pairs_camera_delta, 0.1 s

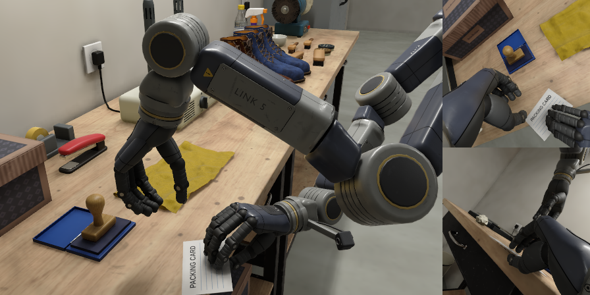R 1 185 667, -70 68 -20, -44 -64 -64, 8, tips 15 33 124, 21 57 125, 4 57 126, -13 58 122, -28 60 109. L -81 75 625, 34 89 31, 90 -20 -40, 28, tips 15 -25 124, 21 -68 125, 4 -68 125, -13 -69 122, -27 -71 110. Camera 466, 0 -90 -43

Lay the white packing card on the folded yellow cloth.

R: position x=+0 y=-4 z=-1 grip=-8 thumb thumb_x=+0 thumb_y=+5 thumb_z=+0 index index_x=+0 index_y=-5 index_z=+0 middle middle_x=+0 middle_y=-5 middle_z=+0 ring ring_x=+0 ring_y=-6 ring_z=+0 little little_x=+0 little_y=-6 little_z=+0 | L: position x=+0 y=+0 z=+0 grip=+1 thumb thumb_x=+0 thumb_y=+0 thumb_z=+0 index index_x=+0 index_y=+0 index_z=+0 middle middle_x=+0 middle_y=+0 middle_z=+0 ring ring_x=+0 ring_y=+0 ring_z=+0 little little_x=+0 little_y=+0 little_z=+0
